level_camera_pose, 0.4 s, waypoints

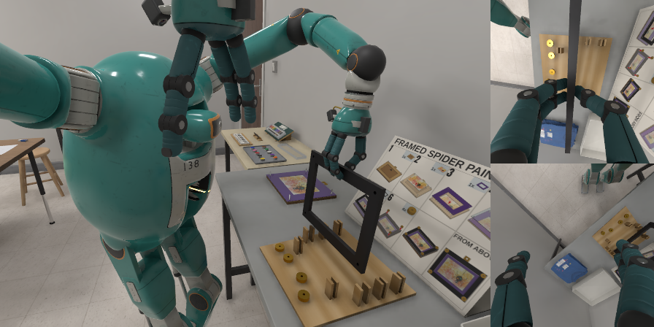R -35 69 301, 0 100 0, 42 0 91, 126, tips 0 -75 146, 12 74 147, -12 74 147. L 222 248 576, -10 99 -4, 94 10 31, 4, tips 0 9 145, 12 -12 146, -12 -12 146. Base. Camera 1264, 0 37 93, 100 1 0
R491517325500600500542500591126t500500500i500500500m500500500 L556562394490599496594510531004t500500500i500500500m500500500 B500500500

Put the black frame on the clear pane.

L551562432474596493592527529000t500477487i500518491m500518492
